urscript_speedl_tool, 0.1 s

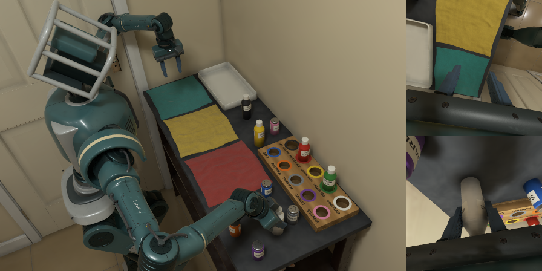R 124 1032 673, 50 83 23, -42 0 91, 40. L -216 841 1261, 1 100 0, -92 1 -39, 50. Base. Camera 1897, -8 69 72, 99 11 0

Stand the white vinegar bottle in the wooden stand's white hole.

speedl(in_tool([-0.063, -0.005, -0.094, 0.00, 0.00, 0.00]), a=5) # right
rq_move(130) # right
speedl(in_tool([0.000, 0.000, 0.000, 0.00, 0.00, 0.00]), a=5) # left
rq_move(138) # left
set_base([0.000, 0.000, 0.00])
